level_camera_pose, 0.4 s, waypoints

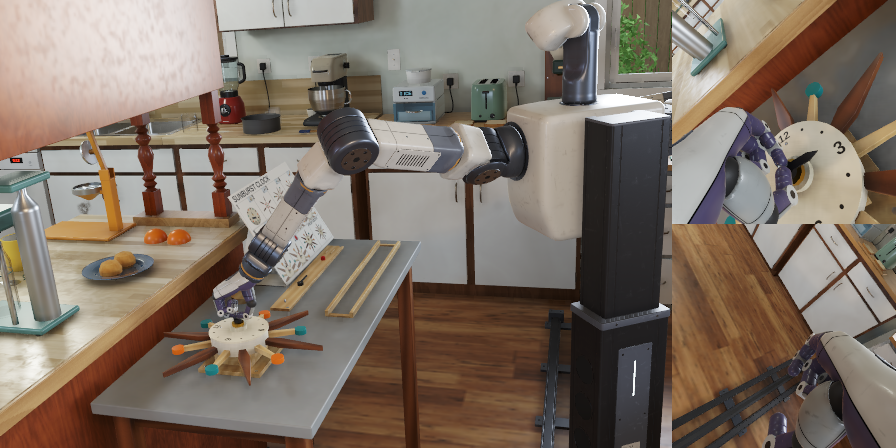R 631 576 2085, -1 100 0, -28 0 96, 27, tips 16 18 107, 16 76 107, 6 44 74, -10 41 66, -22 39 60. L -278 696 1526, -3 100 1, 95 3 -32, 0, tips 18 -39 104, 19 -54 105, 6 -43 68, -10 -40 60, -21 -40 55. Base. Camera 1593, -2 30 95, 100 8 0
R658644771499600500472500596027t500500500i500500500m500500500r500500500l500500500 L430674631497600501595503468000t500500500i500500500m500500500r500500500l500500500 B500500500

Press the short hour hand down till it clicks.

R657644771500600500472500596026i500500501m500500499 L430678631498600501595502468001t500500501i500498501m500500499r499499500l500499500
